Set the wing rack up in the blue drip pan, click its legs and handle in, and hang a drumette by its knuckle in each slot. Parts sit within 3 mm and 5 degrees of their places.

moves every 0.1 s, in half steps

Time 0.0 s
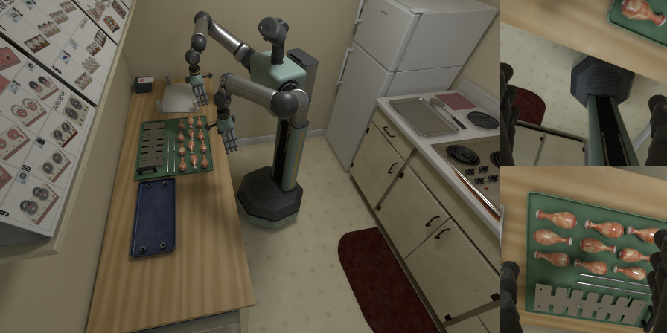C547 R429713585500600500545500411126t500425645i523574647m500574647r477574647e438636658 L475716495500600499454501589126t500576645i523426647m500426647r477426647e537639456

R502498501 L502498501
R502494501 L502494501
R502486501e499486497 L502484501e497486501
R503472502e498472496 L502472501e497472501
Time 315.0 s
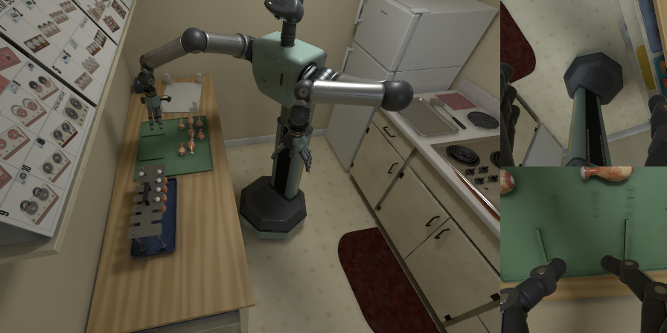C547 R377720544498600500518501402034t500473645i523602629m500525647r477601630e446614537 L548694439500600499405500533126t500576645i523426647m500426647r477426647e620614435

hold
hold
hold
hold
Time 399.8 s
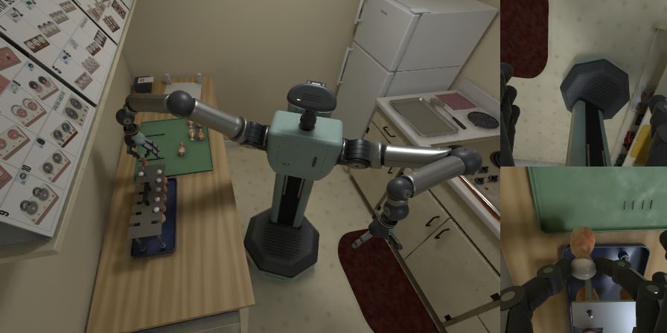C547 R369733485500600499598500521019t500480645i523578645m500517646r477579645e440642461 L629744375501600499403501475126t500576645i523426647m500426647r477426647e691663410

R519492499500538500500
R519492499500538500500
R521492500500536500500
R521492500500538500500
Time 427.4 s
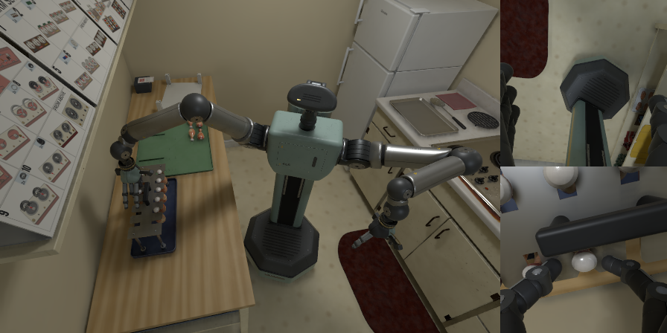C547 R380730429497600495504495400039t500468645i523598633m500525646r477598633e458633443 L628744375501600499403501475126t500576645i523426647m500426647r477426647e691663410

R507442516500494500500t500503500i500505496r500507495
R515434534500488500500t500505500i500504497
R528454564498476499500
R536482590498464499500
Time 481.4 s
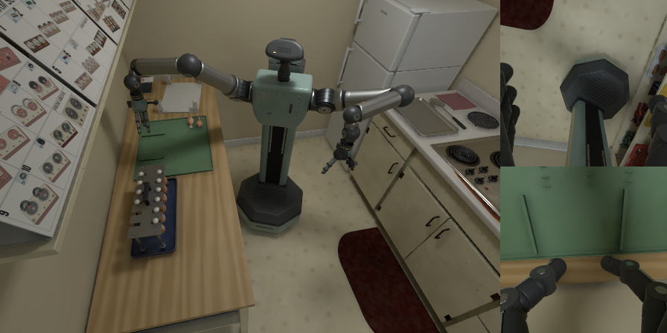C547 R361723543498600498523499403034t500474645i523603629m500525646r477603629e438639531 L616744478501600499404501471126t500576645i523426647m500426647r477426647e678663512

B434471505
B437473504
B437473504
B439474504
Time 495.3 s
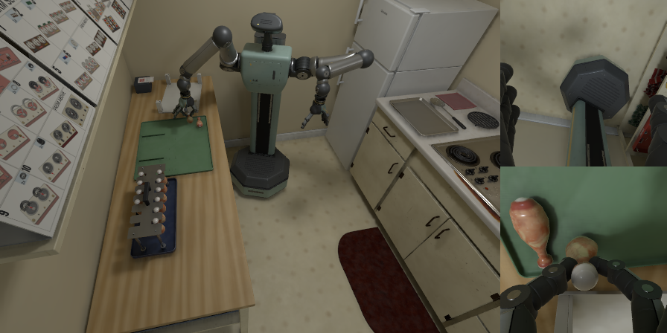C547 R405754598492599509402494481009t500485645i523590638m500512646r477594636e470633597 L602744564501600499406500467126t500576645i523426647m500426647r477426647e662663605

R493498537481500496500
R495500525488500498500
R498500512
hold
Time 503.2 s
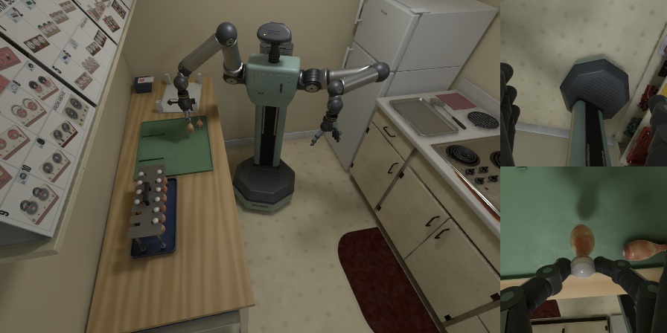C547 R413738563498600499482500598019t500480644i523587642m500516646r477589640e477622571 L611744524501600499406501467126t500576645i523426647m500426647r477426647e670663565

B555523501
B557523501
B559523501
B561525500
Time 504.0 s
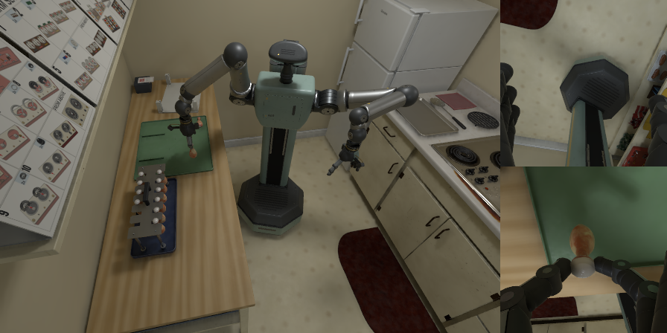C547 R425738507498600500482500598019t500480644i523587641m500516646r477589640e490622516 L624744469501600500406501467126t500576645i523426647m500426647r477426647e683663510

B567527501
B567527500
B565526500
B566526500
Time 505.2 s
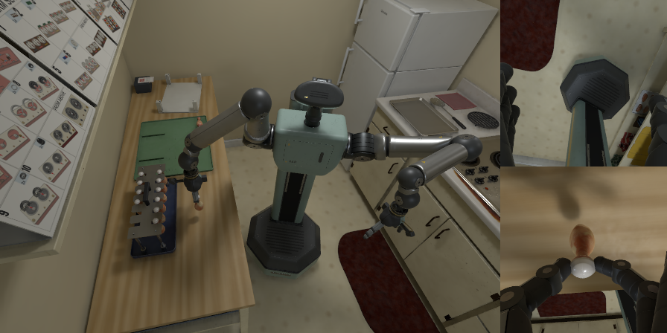C547 R445738422498600499481500598019t500480644i523587641m500516646r477589640e510622430 L644744384501600499406501466126t500576645i523426647m500426647r477426647e703663425

B547519500
B543517500
B540516500
B536515501
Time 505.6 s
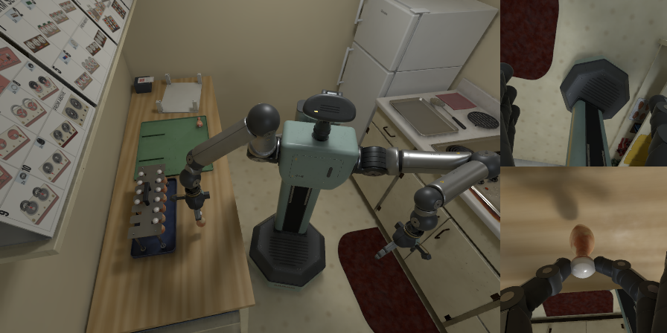C547 R450738401498600499481500598019t500480644i523587641m500516646r477589640e514622410 L648744364501600500406501466126t500576645i523426647m500426647r477426647e707663405

R498498503 B533513500
B528511500
B525510500
B520508500
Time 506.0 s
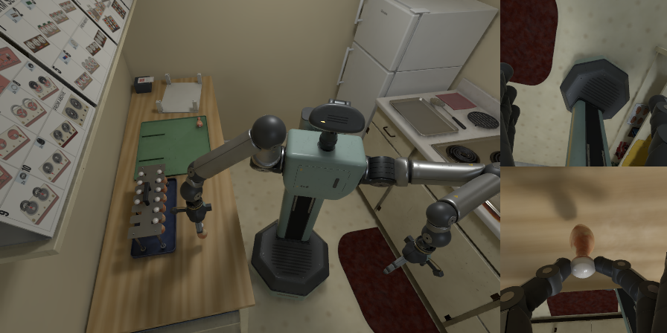C547 R453738387498600499481500598019t500480644i523587641m500516646r477589640e518622396 L652744350501600500406501466126t500576645i523426647m500426647r477426647e711663392

B515506500
B510504500
B506502500
hold
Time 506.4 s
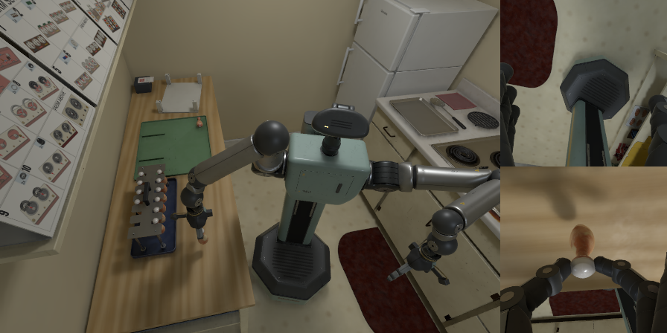C547 R454738382498600499481500598019t500480644i523587641m500516646r477589640e519622391 L653744345501600500406500466126t500576645i523426647m500426647r477426647e712663387

hold
hold
hold
hold
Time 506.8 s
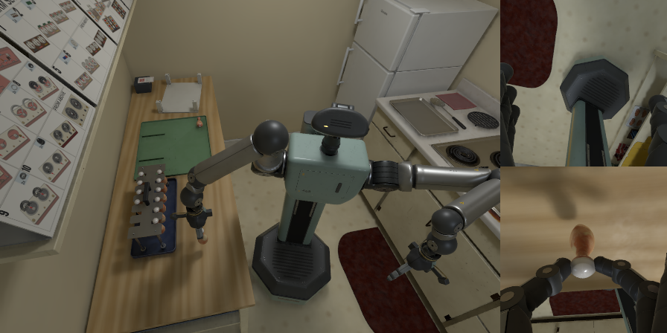C547 R454738383498600499481500598019t500480644i523587641m500516646r477589640e519622391 L652744345501600499406500466126t500576645i523426647m500426647r477426647e712663386

R497498501500506500500
R493498500500512500500
R487496499500522500500
R483494497500530500500
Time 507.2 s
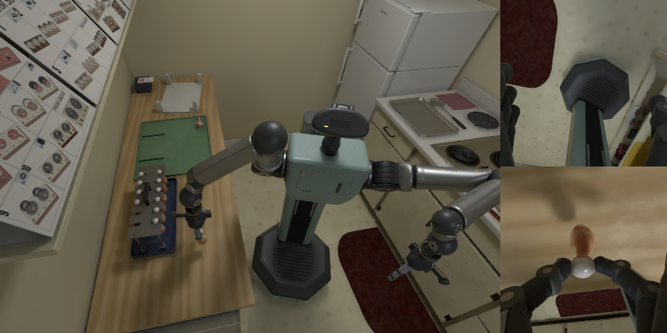C547 R452738382498600500490500600019t500480644i523587641m500516646r477589640e518622391 L653744345501600499406501466126t500576645i523426647m500426647r477426647e711663386

R481494496500536500500
R481496496500538500500
R480496498500538500500e479496509
R480494498500536500500e478496510
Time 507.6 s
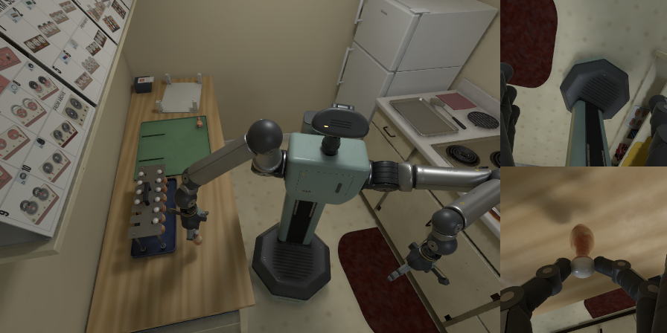C547 R448737381498600500518501598019t500480644i523588641m500516646r477589640e514621393 L653744345501600499406501466126t500576645i523426647m500426647r477426647e712663386

R481494496500536500500e480498507
R481494496500536500500e480500507
R481494496500536500500e484504500
R481494496500538500500e489512487
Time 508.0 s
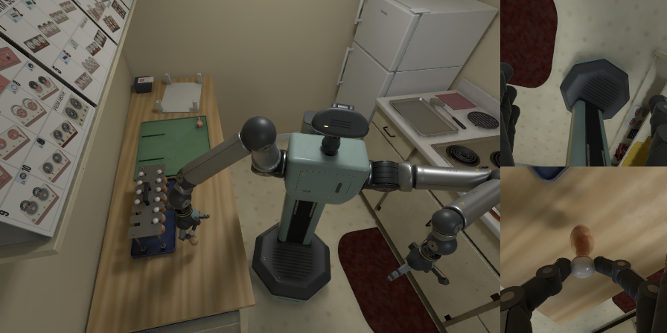C547 R444736380499600500545501590019t500480644i523588641m500516646r477589640e510621394 L652744345501600499406501466126t500576645i523426647m500426647r477426647e712663386

R481496496501536498500e487510486
R480494498500536500500e482504499
R480494498500538500500e480498507
R481494496500536500500e481498510
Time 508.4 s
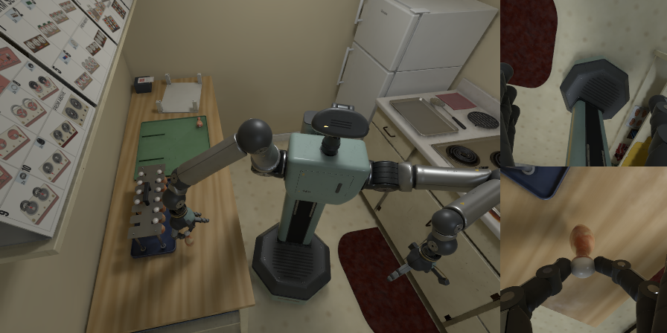C547 R440735379499600500568500573019t500480644i523588641m500516646r477589640e507622393 L652744345501600499406501466126t500576645i523426647m500426647r477426647e712663386

R481494496500536500500e481498510
R481494496500538500500e481500510
R481496496500536500500e481500510
R481496496500536500500e481500510
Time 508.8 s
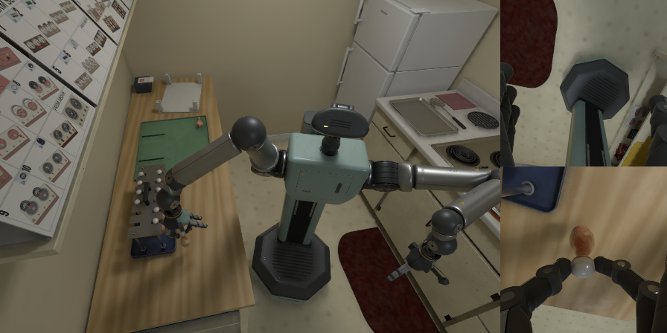C547 R436734377500600500585500552019t500480644i523588641m500516646r477589640e503621396 L652744345501600499406501466126t500576645i523426647m500426647r477426647e712663386

R481494496500536500500e485502503
R480494498500536500500e490508490
R482494499500536500500
R481494496500538500500
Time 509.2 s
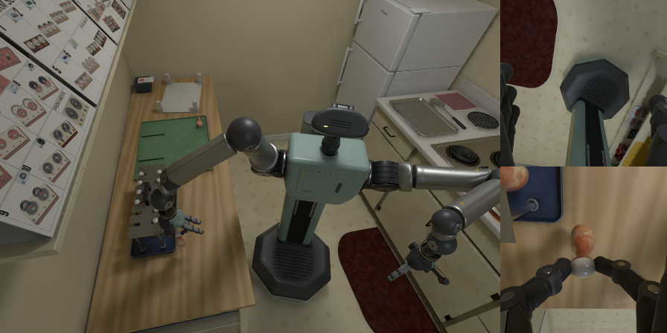C547 R432733377500600499596500527019t500480644i523588641m500516646r477589640e500622396 L652744345501600499406501466126t500576645i523426647m500426647r477426647e712663386

R481494496499538502500
R483494497499536502500
R481494496500536500500
R481494496500536500500
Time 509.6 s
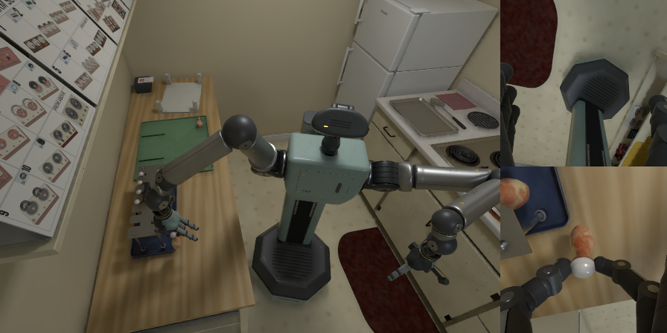C547 R428732375500600499600500498019t500480644i523588641m500516646r477589640e496622398 L652744345501600499406501466126t500576645i523426647m500426647r477426647e712663386

R481494496500536500500e489506496
R483494497500538500500e489508491
R481494496499538502500
R481494496499536502500
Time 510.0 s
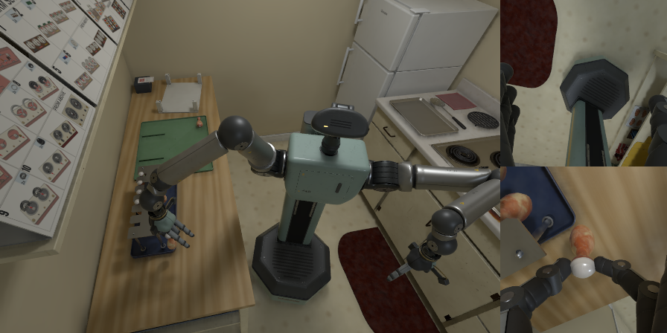C547 R424731374499600499595501470019t500480644i523588641m500516646r477589640e493623398 L652744345501600499406501466126t500576645i523426647m500426647r477426647e712663386

R483494497500536500500
R483494497500536500500
R481494496500536500500
R481494496499538502500e490508494
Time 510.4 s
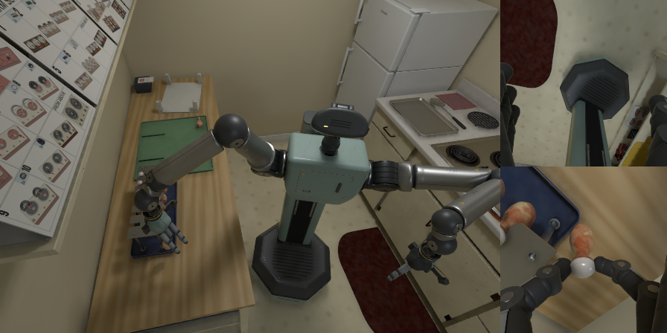C547 R420730373499600498584500446019t500480644i523588641m500516646r477589640e490623400 L652744345501600499406501466126t500576645i523426647m500426647r477426647e712663386

R481494496499538502500
R481494496501536503500
R483494497500536500500
R483494497500536500500
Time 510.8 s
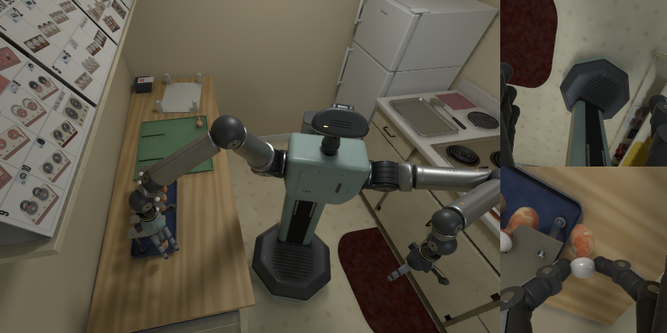C547 R416729372498600498565500424019t500480644i523588641m500516646r477589640e487624400 L652744345501600499406501466126t500576645i523426647m500426647r477426647e712663386

R481494496499538502500
R481494496499536502500
R481494496500536500500e487510495
R483494497502536501500e490510490
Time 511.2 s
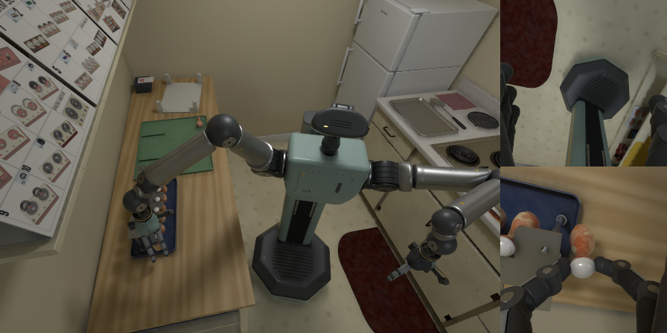C547 R412728371497600499542500409019t500480644i523588641m500516646r477589640e484625402 L652744345501600499406501466126t500576645i523426647m500426647r477426647e712663386

R483494497501536503500e489508496
R484494496499534502500
R489496498500526500500
R493496500500516500500
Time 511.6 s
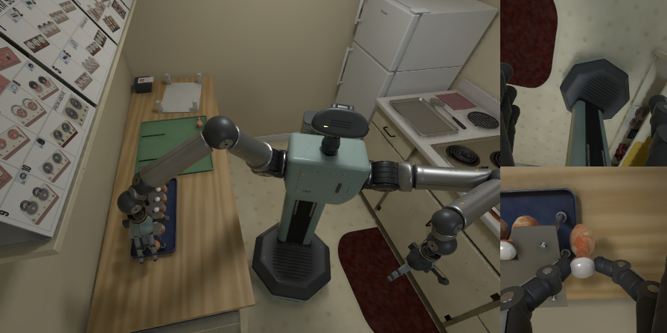C547 R409727370496600500518500402019t500480644i523588641m500516646r477589640e482626402 L652744345501600499406501466126t500576645i523426647m500426647r477426647e712663386

hold
R499496502500502500500
hold
hold
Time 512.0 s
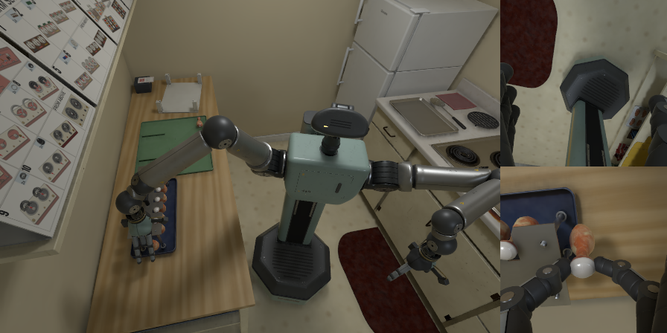C547 R408727370496600500515500401019t500480644i523588641m500516646r477589640e482626402 L652744345501600499406501466126t500576645i523426647m500426647r477426647e712663386

hold
hold
hold
R503498502
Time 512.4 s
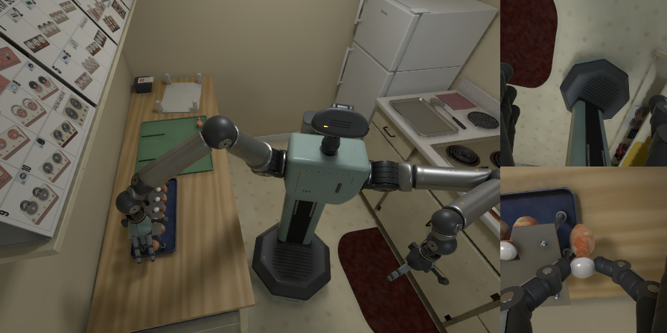C547 R408727370496600500515500401019t500480644i523588641m500516646r477589640e482626402 L652744345501600499406501466126t500576645i523426647m500426647r477426647e712663386

hold
hold
hold
R485498498499500502500
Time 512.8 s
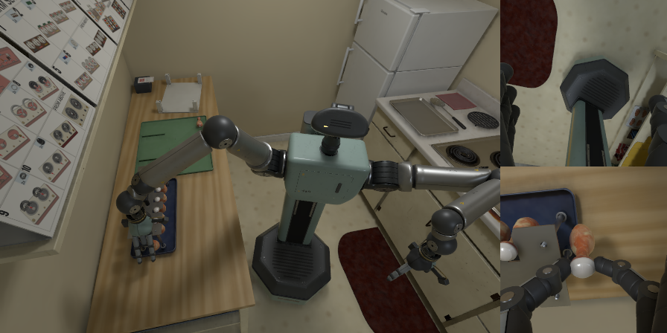C547 R408727370496600500515500401019t500480644i523588641m500516646r477589640e482626402 L652744345501600499406501466126t500576645i523426647m500426647r477426647e712663386

R465496493500500504500
R439496486499500506500
R422496479498500508500
R413494478498500508500
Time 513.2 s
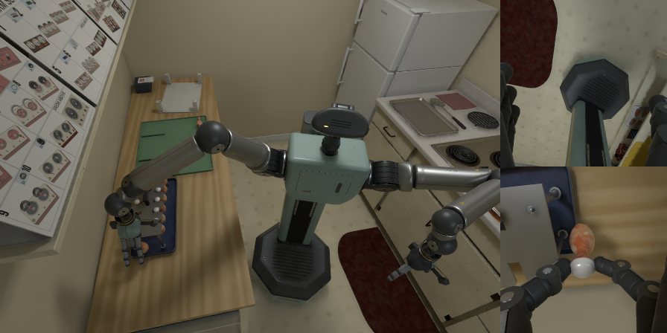C547 R396726366492600499515500401019t500480644i523588641m500516646r477589640e475631401 L652744345501600499406500466126t500576645i523426647m500426647r477426647e712663386

R413494483498498508500
R416496493498498508500
R425498510498500508500
R450502538
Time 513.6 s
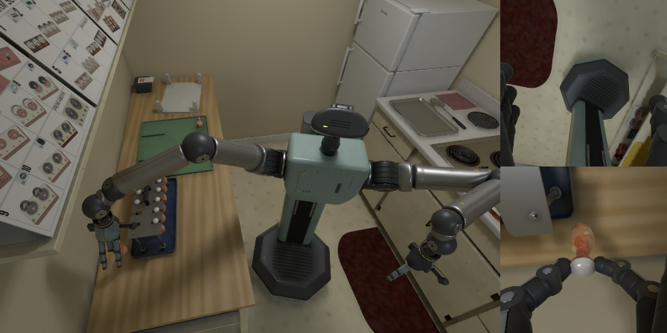C547 R378726365487599498516500401019t500480644i523588641m500516646r477589640e464641401 L652744345501600499406501466126t500576645i523426647m500426647r477426647e712663386

R475508564
R490508573
R491506571
R492506569
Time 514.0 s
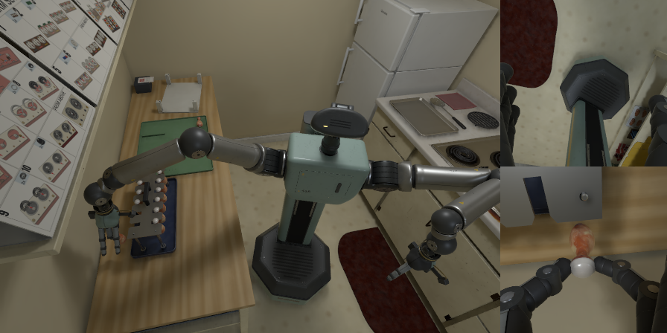C547 R374728379486599498516500401019t500480644i523588641m500516646r477589640e462640406 L652744346501600499406501466126t500576645i523426647m500426647r477426647e712663386

R491508571
R489508572
R490508570
R494508559
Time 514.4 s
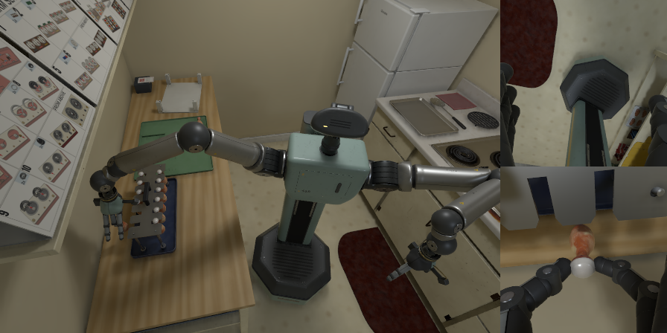C547 R371730394486599498516500401019t500480644i523588641m500516646r477589640e460639412 L652744345501600499406501466126t500576645i523426647m500426647r477426647e712663386

R496504544
R499500522
hold
R502496501
